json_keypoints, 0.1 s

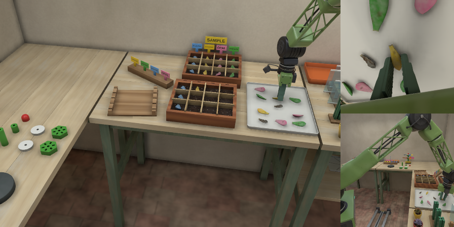R 854 -171 5, -10 8 -99, 78 -62 -13, 17. Base. Camera -31 787 831, 72 -35 -60, -43 -90 1
{"arm": {"points": [866.1, -180.5, 124.3, 839.4, -159.9, 7.6, 868.6, -183.0, 2.9]}, "base": [0.0, 0.0, 0.000]}

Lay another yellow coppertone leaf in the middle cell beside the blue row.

{"arm": {"points": [866.6, -176.6, 152.3, 840.7, -156.2, 35.5, 868.4, -178.6, 31.0]}, "base": [0.1, 0.1, 0.000]}
